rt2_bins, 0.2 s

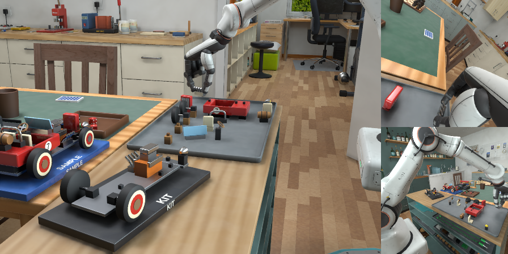R 735 -268 814, 0 0 -100, 95 -30 0, 17, tips 22 39 177, 21 91 178, 9 64 89, -14 60 79, -31 59 72. Base. Camera 292 1183 1137, 30 -91 -30, -95 -31 1

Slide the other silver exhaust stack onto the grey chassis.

0 126 139 139 128 128 135 252 128 128 128 128 128 128 128 128 128 128 128 128 128 128 128 128 128 128
